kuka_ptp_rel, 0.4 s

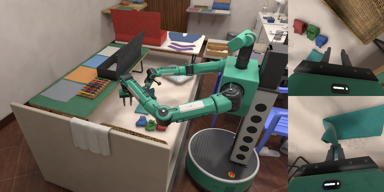R joints 65 14 -64 71 41 -98 44, 739 -113 143, 24 -21 -95, 0 98 -22, 12. L joints 76 34 -62 69 71 -104 -28, 733 292 259, 1 0 -100, 85 53 1, 35. Torso joints 397. Base. Camera 160 1330 1150, 32 -75 -57, -92 -39 0

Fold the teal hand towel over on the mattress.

R: PTP_REL {A1 0.52, A2 -7.89, A3 -4.73, A4 -6.68, A5 -4.19, A6 0.13, A7 5.09}
R: GRIP(7.9)
